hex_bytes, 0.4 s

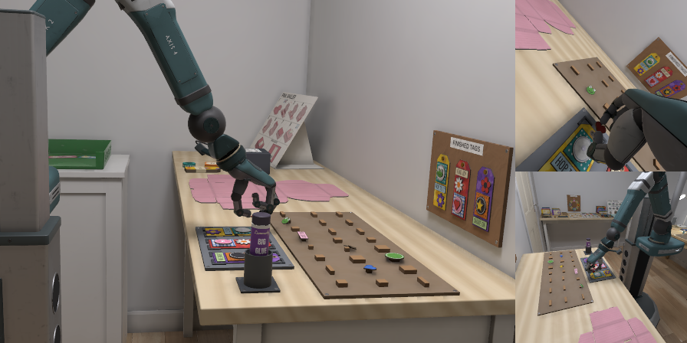R 7 314 1211, 1 100 0, 95 -1 32, 8, tips 17 31 106, 18 62 108, 7 44 66. Base. Camera 343, 1 17 99, 100 -4 0

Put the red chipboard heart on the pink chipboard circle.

5744DF8157EE7FB980F4F800800800800800800800800800800800800
